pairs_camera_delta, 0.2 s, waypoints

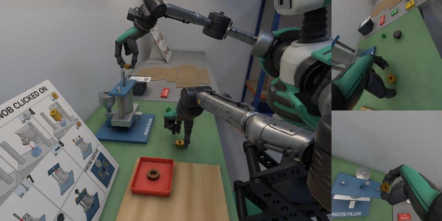R -138 -167 726, -2 89 46, -91 -21 37, 22, tips 15 28 124, 24 65 126, 6 65 125, -11 43 56, -22 42 51. L 50 90 673, -3 89 46, 32 45 -83, 68, tips 15 -5 125, 24 -88 126, 6 -88 126, -10 -40 66, -21 -40 59. Base. Camera 422, 2 -89 -46

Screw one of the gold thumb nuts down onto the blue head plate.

R: position x=-4 y=+12 z=+5 rotation rx=+0.0 ry=-0.3 rz=+0.2 grip=-15 thumb thumb_x=+1 thumb_y=+13 thumb_z=-3 index index_x=-1 index_y=-7 index_z=-2 middle middle_x=+0 middle_y=-6 middle_z=-2 ring ring_x=+0 ring_y=+0 ring_z=+0 little little_x=+0 little_y=+0 little_z=+0 | L: position x=+0 y=+0 z=+0 grip=+1 thumb thumb_x=+0 thumb_y=+1 thumb_z=+0 index index_x=+0 index_y=+0 index_z=+0 middle middle_x=+0 middle_y=+0 middle_z=+0 ring ring_x=+0 ring_y=+0 ring_z=+0 little little_x=+0 little_y=+0 little_z=+0 | base forward=+0 left=+0 turn_left=+0.0
